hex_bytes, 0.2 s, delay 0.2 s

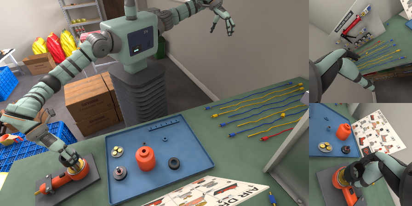R -366 469 300, 0 100 1, 85 0 -53, 51, tips 12 7 104, 20 71 105, 5 70 105. L 309 247 812, 0 100 0, -68 0 74, 81, tips 13 10 103, 18 -89 104, 3 -90 105. Base. Camera 609, -6 64 77, 100 10 0

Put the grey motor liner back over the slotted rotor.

7FF7FF8268008008008DC800800800800800800800800800800800800800800800000800800800800800800800800800800800800
